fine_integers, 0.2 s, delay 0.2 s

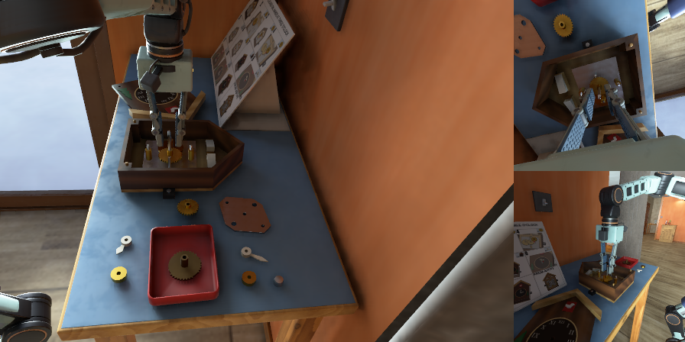R 499 240 79, 0 0 -100, -98 18 0, 26. Camera 426 -377 540, 32 68 -66, 94 -32 13
49923,24031,7906,20093,-24145,15,2556

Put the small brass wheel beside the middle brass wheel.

50006,23044,13870,20072,-24141,9,2559
